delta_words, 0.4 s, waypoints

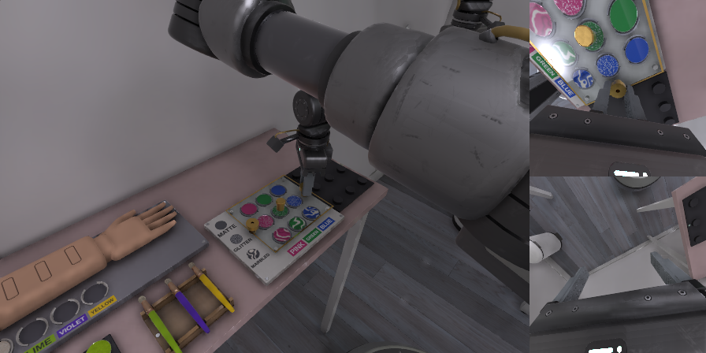R 472 291 783, 0 100 0, -89 0 -45, 110. L 109 480 560, 0 100 0, -6 0 100, 25. Base. Camera 521, 1 63 78, 100 -2 0

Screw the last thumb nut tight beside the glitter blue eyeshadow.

R away 1 L away 1 cw 57 close 8 B500500500
